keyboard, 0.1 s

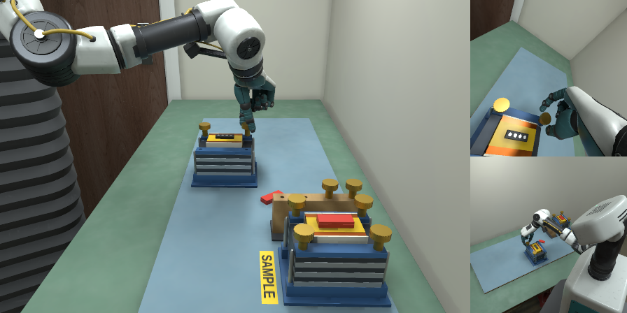R 24 275 787, 0 100 0, 29 0 96, 8, tips 0 31 125, 31 62 125, 7 45 69, -10 42 62, -22 41 56. Base. Camera 398, -1 41 91, 100 1 0

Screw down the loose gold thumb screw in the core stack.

> x8 thumb 6 6 -1 index -3 -6 -2
